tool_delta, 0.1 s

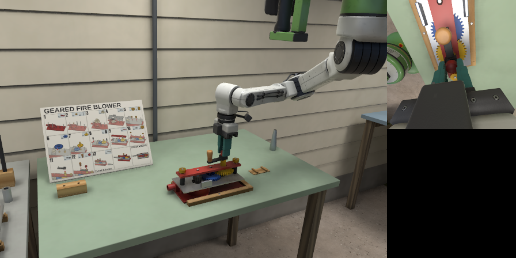R 133 461 1057, 0 100 0, -45 0 89, 23. Base. Camera 609, 1 33 94, 100 -4 0

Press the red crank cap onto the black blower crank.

R500500506500500500489 B500500500
